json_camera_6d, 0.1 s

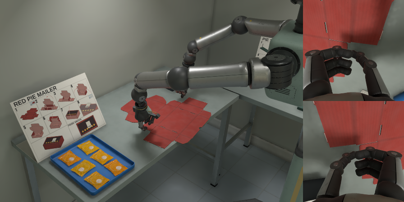R 188 -35 2009, -15 94 32, -52 21 -83, 0, tips 0 0 145, 23 11 108, 0 11 108, -23 11 108. L -32 137 1716, 11 72 68, -52 63 -58, 0, tips 0 -1 145, 23 -11 108, 0 -11 108, -23 -11 108. Base. Camera 1051, 2 -85 -52
{"right": {"position": [0.188, -0.035, 2.009], "rotation": [0.843, 0.288, -0.454, -0.518, 0.206, -0.830], "gripper": 0.000, "thumb": [0.000, 0.000, 0.145], "index": [0.023, 0.011, 0.108], "middle": [0.000, 0.011, 0.108], "ring": [-0.023, 0.011, 0.108]}, "left": {"position": [-0.032, 0.137, 1.716], "rotation": [0.847, 0.289, -0.445, -0.519, 0.629, -0.579], "gripper": 0.000, "thumb": [0.000, -0.001, 0.145], "index": [0.023, -0.011, 0.108], "middle": [0.000, -0.011, 0.108], "ring": [-0.023, -0.011, 0.108]}, "base": [0.000, 0.000, 0.000]}

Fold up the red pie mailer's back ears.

{"right": {"position": [0.179, -0.033, 2.018], "rotation": [0.841, 0.296, -0.452, -0.519, 0.210, -0.828], "gripper": 0.000, "thumb": [0.000, 0.000, 0.145], "index": [0.023, 0.011, 0.109], "middle": [0.000, 0.011, 0.108], "ring": [-0.023, 0.011, 0.109]}, "left": {"position": [-0.042, 0.140, 1.725], "rotation": [0.849, 0.295, -0.439, -0.519, 0.627, -0.581], "gripper": 0.000, "thumb": [0.000, 0.000, 0.145], "index": [0.023, -0.011, 0.108], "middle": [0.000, -0.012, 0.109], "ring": [-0.023, -0.011, 0.108]}, "base": [0.000, 0.000, 0.000]}
